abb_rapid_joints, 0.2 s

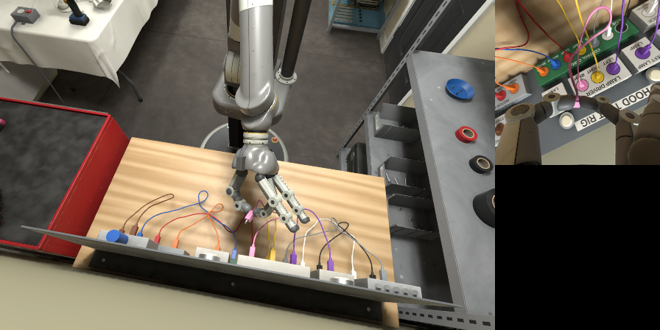R joints -2 -7 20 131 -56 5 4, 586 196 1064, 77 22 -60, 11 88 47, 6, tips 0 -16 157, 30 125 157, 0 13 159, -30 124 157. Torso joints 645. Base. Camera 760 216 1666, -45 -11 -89, -30 95 3
MoveAbsJ [-1.6,-7.1,20.4,131.3,-55.6,4.6,4.4], vmax, fine, tool0;
g_MoveTo 6.2;
Set_thumb [0.0,-16.4,156.8];
Set_index [30.3,124.6,157.1];
Set_middle [0.0,13.1,159.2];
Set_ring [-30.3,124.3,157.4];
Set_torso [645.1];
Set_base [0.0,0.0,0.0];

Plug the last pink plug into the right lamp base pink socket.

MoveAbsJ [-7.3,-5.6,16.6,126.7,-50.5,18.8,-3.6], vmax, fine, tool0;
g_MoveTo 0.0;
Set_thumb [0.0,3.5,143.6];
Set_index [30.3,124.6,157.4];
Set_middle [0.0,-18.5,135.8];
Set_ring [-30.3,125.9,156.2];
Set_base [0.2,0.0,0.0];
